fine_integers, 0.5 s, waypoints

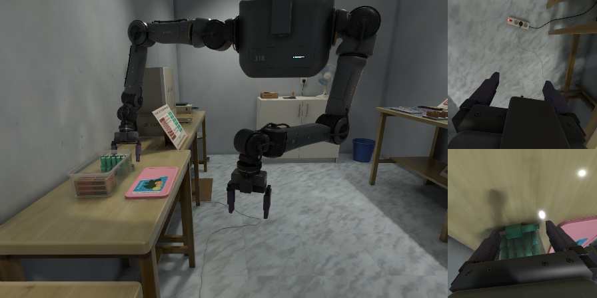R 166 -651 39, 41 16 -90, -36 93 0, 94. L 390 -38 14, 0 0 -100, 0 -100 0, 94. Base. Camera 1043 107 408, -91 -30 -29, -31 95 -1
16556,-65112,3935,-4886,26501,1145,9400,39032,-3782,1375,31414,2,0,9400,0,0,0

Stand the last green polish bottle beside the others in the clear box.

17436,-64828,2015,-4882,26511,1122,9400,39041,-3766,1377,31412,12,6,9400,0,-8,-1
